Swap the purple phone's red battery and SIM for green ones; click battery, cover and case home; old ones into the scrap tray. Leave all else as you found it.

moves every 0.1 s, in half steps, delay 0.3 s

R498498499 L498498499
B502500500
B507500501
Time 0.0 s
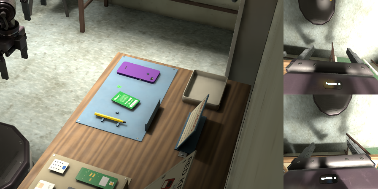C541 R406707524500600500530500596110e318647504 L410694594500600500530500595110e324640623

R500500500 B514500503
B521501504
L503502499 B528501505
B535501506
B540501507
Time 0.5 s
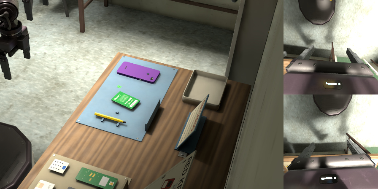C541 R410706523500600500529500596110e321647503 L413694593500600500529500596110e327641622

B545501508
B548501508
B552501509
B554501509
B557501510
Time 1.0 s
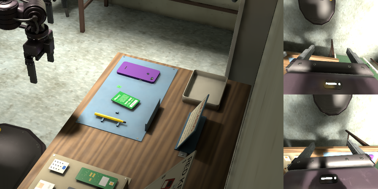C541 R432707520500600500527500596110e341648498 L433694590500600500527500596110e345641617

B558502510
B558502510
B556501510
B554501510
B552501509
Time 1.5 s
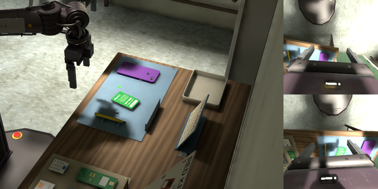C541 R463707515500600500523500597110e373648490 L462694586500600500523500597110e372641610

R496498500 B548501508
B544501508
B540501507
B535501506
B528501505
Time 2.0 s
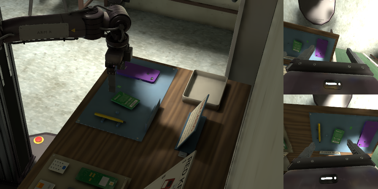C541 R492707513500600500520500598110e404647484 L489694583500600500520500598110e398640604

B521500504
B515500503
B508500501
hold
hold
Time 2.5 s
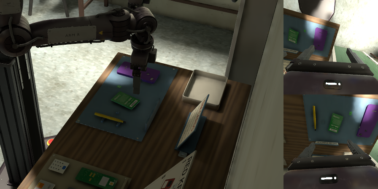C541 R509707512500600500518500598110e422647481 L504694582500600500518500598110e414640601

hold
hold
hold
R496496491500490491482 L497498489500512500460
R489492482501480482500 L492496477499526497460
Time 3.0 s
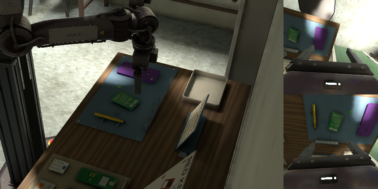C541 R509706512500600500518500598110e424647481 L504694582500600500518500598110e416640600

R479488468500466470500 L483492461500544496460
R474482456498452458500 L480488445500560496500
R472476452495446451500 L480488438498570495460
R473474453490444448500 L481488435499574493460
R475474454485446448500e467414342 L481488435501572494460
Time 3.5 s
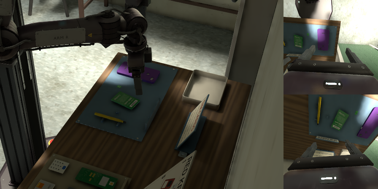C541 R507705507517599502498499600092e416646475 L503693576502600500542499591097e416640603

R473474453482450451500e478406366 L483488436501570494460
R467474449476448466500 L482488437501572494460
R460474445467446481500 L481488439502574492472
R453476444463444497500 L480488438504574493500
R449478439457442511500 L481488436504574493500
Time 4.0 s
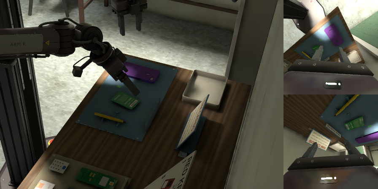C541 R500698494556582509453523585092e402627438 L498690558507600498590495543044e420640610

R447478436458438518500 L481490435505574491500
R447478436459436520500 L481490436507572492500
R447478436462436522500 L480490438507574492500
R444478437465434522500 L481490436507574492500
R444476437469432522500 L481492436508574490500
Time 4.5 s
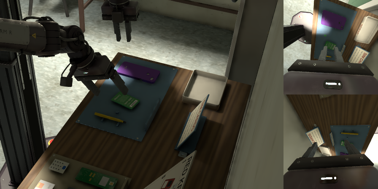C541 R486691477547588509416542534092e407600416 L493687540513599496595487473024e431643612

R445476435473430524500 L480492438509572491500
R445474435476430523500 L480494438510572490500
R444474437480430523500 L479494435510572490500
R445476439484430525500 L481498436512572491500
R449476444489434524500 L481500436512572491500
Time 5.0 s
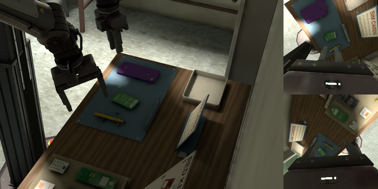C541 R470684457521598504412521457092e422565408 L488685520518598494547486413024e445647602

R461480455492450518500 L480504441512570491500
R473486471495466513500 L483510445512566491500
R486494488499482506500 L487512458509550491500
R495498497 L490508476506532494500
L494504490501516498500
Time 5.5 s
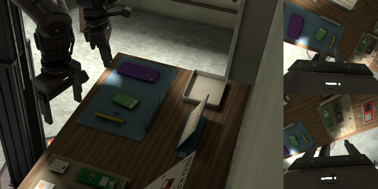C541 R459679444502600500443501418092e429549411 L483686504523597493487496401024e452647591

hold
L498500503500500500500
L498498503500500500500
L499498502
hold
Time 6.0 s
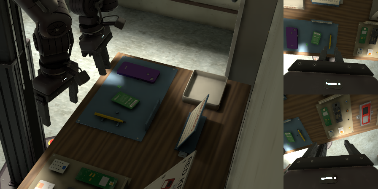C541 R458679443500600500447500415092e429547412 L482688499524597491466500406024e458646586

hold
R498498503 L498498503
R497496505 L497498505
hold
R496498503
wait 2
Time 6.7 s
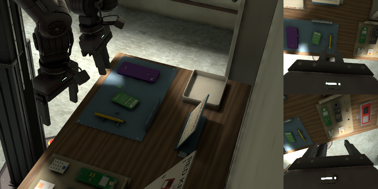C541 R458679443500600500447500415092e429547412 L482688499524597491466500406024e458647586

R498502503 L499502502
R498510503e501514498 L498508503e500510496
R498520503e500524500 L498520503e498524495
R499532502e500534500 L497532501e498536495
R499542502e501546498 L499544502e504540497
R499550502e498556495 L499552502e512540502
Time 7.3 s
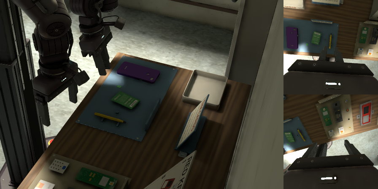C541 R458680443500600501447500415092e429548412 L482689499524597491466500406024e458647586

R499546502e499552497 L499546502e509540500
R499540502e500542500 L498540503e501540498
R498538503e500540500 L496538503e499540497
R496538503e500542500 L498540503e499540497
R496538503e500542500 L499540502e500540496
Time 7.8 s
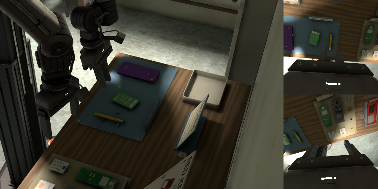C541 R458692443500600501447500415092e429560411 L482701499524597492466500406024e459658586

R499540502e500542500 L499540502e501540498
R499540502e500542500 L499538502e501540498
R499538502e500540500 L499538502e499540497
R498538503e500542500 L497538501e499540497
R498538503e500542500 L498540503e499540497
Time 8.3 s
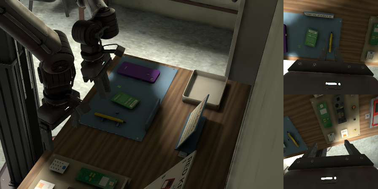C541 R458703443500600501447500415092e429571411 L482712499524597491466500406024e459669586

R499538502e500542500 L498540503e499540497
R499536502e502540501 L499538502e499540497
R499534502e502534501 L499534502e496540495
R499526502e503524506 L499524502e488540493
R497512501e503512504 L496512503e490526494
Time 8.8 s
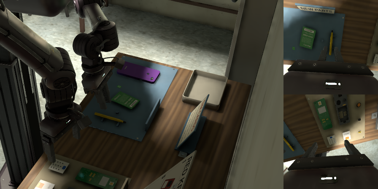C541 R458715443500600501447500415092e429583411 L482723499524597491466500406024e459680586

Le497508496
L499500502
hold
hold
hold
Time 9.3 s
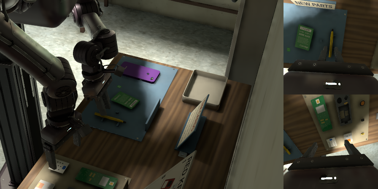C541 R458720443500600500447500415092e430587412 L482729499524597491466500406024e457688585

R498500503
hold
hold
hold
L499504502
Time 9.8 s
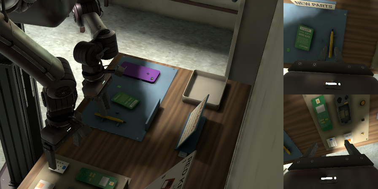C541 R458720443500600501447500415092e429588412 L482729499524597491466500406024e458688585

L499508502
L499514502
L499520502500502500500
L499520502
L499516502
L497510501
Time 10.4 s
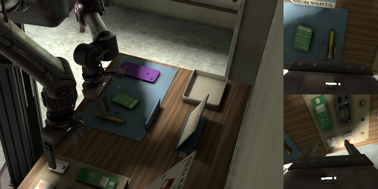C541 R458720443500600501447500415092e429588412 L482732499524597491466500406024e459688586

L499506502
hold
hold
L499500502500500500476
hold
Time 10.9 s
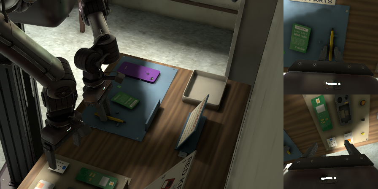C541 R458720443500600501447500415092e429588412 L482735499524597491465500406024e464687587

hold
hold
hold
hold
hold
hold
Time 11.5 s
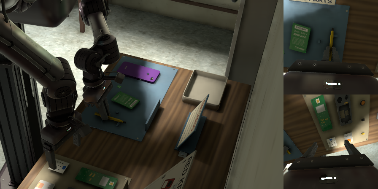C541 R458720443500600501447500415092e429588412 L482735499524597491465500406008e464687587

L497492501
L497482501
R499498502 L497466501
L499454502
L499450502
L499452502
L499464502
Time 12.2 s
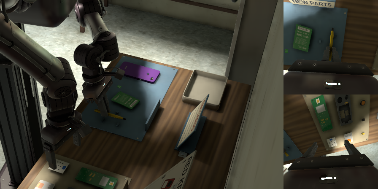C541 R458720443500600501447500415092e429588412 L482730499524597491465500406008e460688586

L501476503
L500488504
hold
hold
hold
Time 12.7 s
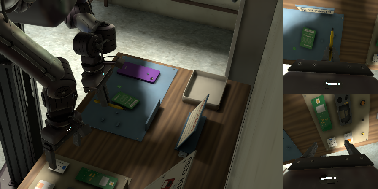C541 R458720443500600501447500415092e429588412 L482720499524597491465500406008e450688582

L493500492491500504500
L488502484484498507500
Re480514495 L491502491490498506500
Re461526492 L496500500496500503500
Re461530492
Re464528494
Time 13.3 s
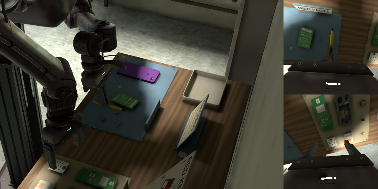C541 R458720443500600501447500415092e429588412 L481721497521597486466494406008e450688583

Re468526496
Re470524497
Re476522498
Re478522499
Re479522500
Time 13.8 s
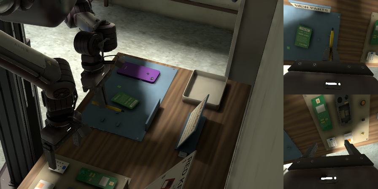C541 R458720443500600501447501415092e420595410 L480721497520597485466492406008e450688583

Re484518500
Re484516500
Re484516500
Re486518501
hold
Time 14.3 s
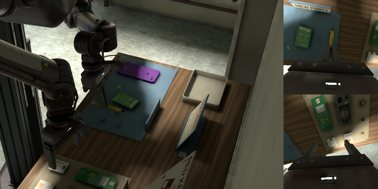C541 R458720443500600501447500415092e413600410 L480721497520597485466492406008e450688583

Re486514501
hold
Re490516501
Re483518502
hold
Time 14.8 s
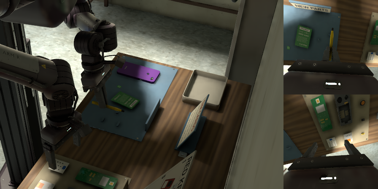C541 R458720443500600500447500415092e409604410 L480721497520597485466492406008e450688583

Re490514501
Re487518502
R502498505 L497500498495500502500
R505496519e507516495 L484502480477498512500
R514494536 L472504468461498524500
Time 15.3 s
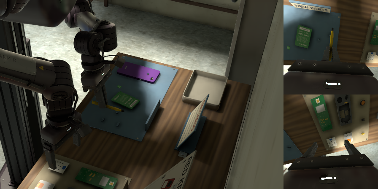C541 R458720443500600500447500415092e406608411 L480721497520597485466492406008e450688583

R527492559 L469502474453496531500
R536490580 L470500488453496535500
R541488591 L476494510454498541500
R543488595500502500500 L480492532458498543500
R542488597e642548513 L483492555461496545500e469494560
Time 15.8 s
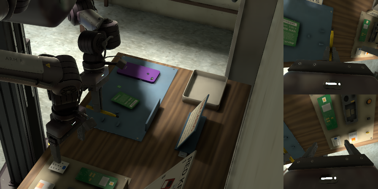C541 R461719450500600500447500415092e412613409 L475722491506592462471465411008e453689591

R542488597e650538531 L490490572466496545500e506486584
R543488595e652520548 L499488584471498543500e533476601
R542490597500502500500e650498563 L504484592474498543500e543464607
R542490597e646478579 L507474591478498540500e544454605
R540492596500502500500e632464592 L509464587483498534500e544444598
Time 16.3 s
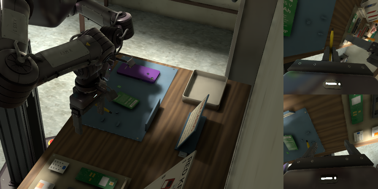C541 R473717476500600500446500416092e447626411 L471720502475568431497428431008e445687610

R540494596e614454603 L509458583485498531500e538440588
R543496595e595456608 L509456574487498527500e520450566
R541500591500500500500e571480599 L505466553489500519500
R535504581e548502586 L500480532493500512500
R525508558 L499490513
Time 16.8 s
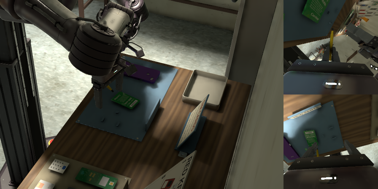C541 R486715502500600500445500416092e485620434 L473713526458542420526421445008e456674638

R514506536
R506504515
R501500503
hold
hold
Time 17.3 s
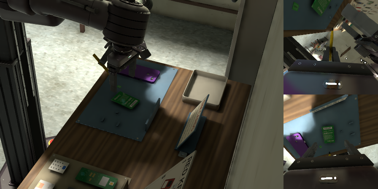C541 R494716521500600499445499417092e497619454 L475708535454533418534421449008e456669644

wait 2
R497500496500502500500 L497500496
R498500495
L497500496
R497498498
hold
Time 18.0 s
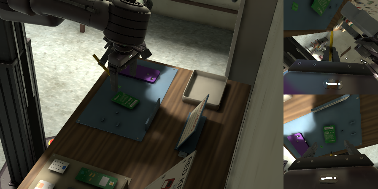C541 R495716521500600500444500417092e497619454 L475708534454534418534421449008e456669643

hold
B499504503
B498514514
B496527527
B494539539
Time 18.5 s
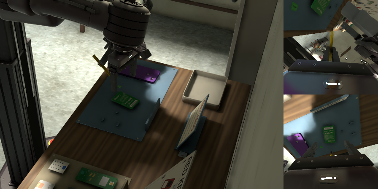C541 R495716521500600500444499417092e497619454 L475708534454534418534421449008e456669643

B493547545
B493548547
B494543542
B495533532
B497519519
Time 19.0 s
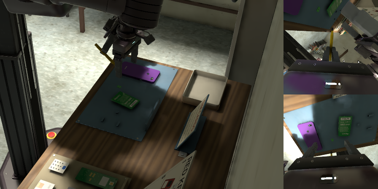C541 R496716545500600500454500411092e506619479 L475708556463534413539421453008e445669663

hold
hold
R501500494
hold
hold
